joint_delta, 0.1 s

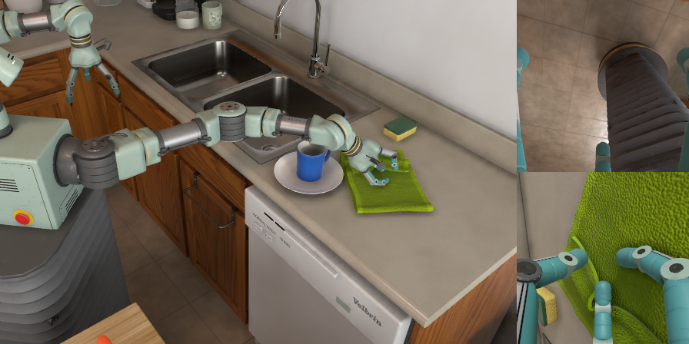R joints 86 43 88 58 107 61 -44, 325 -934 28, 25 -70 -67, -1 69 -72, 34, tips 0 -26 147, 22 11 146, -21 12 146. L joints 112 9 -91 82 -108 117 -56, 489 -13 130, 0 0 -100, 0 -100 0, 142, tips 0 82 147, 71 -41 147, -71 -41 147. Torso joints 285. Camera -857 -703 936, 78 9 -62, 12 -99 1

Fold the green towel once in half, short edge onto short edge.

R496501492483484493522512t500496500i507508501m496502500 L500499500499500500500500
